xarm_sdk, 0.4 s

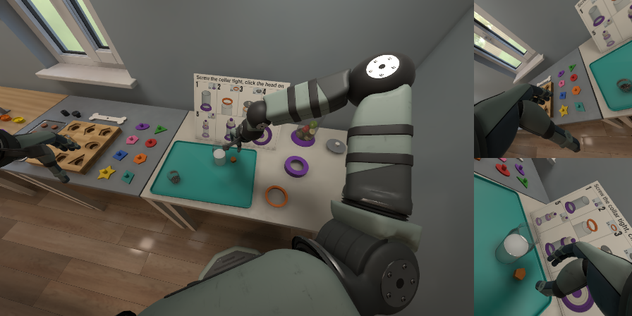R 524 -168 112, 0 0 -100, 100 1 0, 39, tips 12 13 104, 20 65 106, 6 65 105, -8 34 55. L 463 280 299, 0 -1 -100, -100 0 0, 81, tips 13 10 103, 18 -89 104, 3 -89 105, -11 -90 102. Base. Head -20 54. Camera 123 -24 613, 55 -20 -81, -34 -94 0
right.set_servo_cartesian([523.7, -168.3, 111.8, -179.8, -0.2, 90.3])
right.set_gripper_position(415)
right.move_thumb(12.3, 13.4, 104.4)
right.move_index(20.0, 65.4, 105.6)
right.move_middle(5.6, 65.4, 105.4)
right.move_ring(-8.3, 33.6, 55.0)
left.set_servo_cartesian([462.7, 280.2, 298.9, -179.9, -0.4, -90.0])
left.set_gripper_position(850)
left.move_thumb(12.6, 10.3, 103.3)
left.move_index(17.7, -89.0, 104.3)
left.move_middle(3.4, -89.5, 105.3)
left.move_ring(-10.5, -90.1, 102.1)
base.move(0.0, 0.0, 0.0)
head.move(-20.0, 54.0)

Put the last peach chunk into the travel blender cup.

right.set_servo_cartesian([527.0, -151.3, 72.2, -179.9, -0.6, 89.3])
right.set_gripper_position(417)
right.move_thumb(12.3, 13.2, 104.4)
right.move_index(19.9, 65.5, 105.6)
right.move_middle(5.6, 64.8, 105.3)
right.move_ring(-8.3, 33.9, 54.2)
left.set_servo_cartesian([462.5, 279.6, 299.2, -179.8, -0.3, -90.0])
